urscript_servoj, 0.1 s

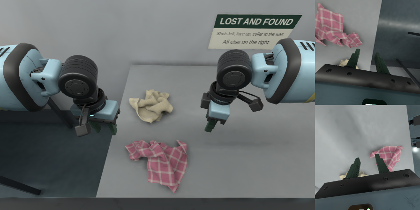R joints 115 42 -102 115 92 -81 -2, 425 -173 186, 0 0 -100, -96 27 0, 44. L joints 114 43 -100 121 91 -83 69, 394 165 189, 0 0 -100, 15 99 0, 44. Torso joints 473. Base. Head 0 49. Camera 146 0 590, 66 0 -75, 0 -100 0
servoj([2.0053, 0.7314, -1.7841, 2.0077, 1.5991, -1.4173, -0.0342]) # right
rq_move(152) # right
servoj([1.9843, 0.7486, -1.7465, 2.1161, 1.5875, -1.4426, 1.2091]) # left
rq_move(153) # left
set_torso([0.473])
set_base([0.000, 0.000, 0.0000])
set_head([0.0007, 0.8503])

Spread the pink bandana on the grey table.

servoj([2.0100, 0.7157, -1.7987, 1.9994, 1.5998, -1.4037, -0.1077]) # right
servoj([1.9759, 0.7240, -1.7422, 2.1245, 1.5815, -1.4422, 1.0891]) # left
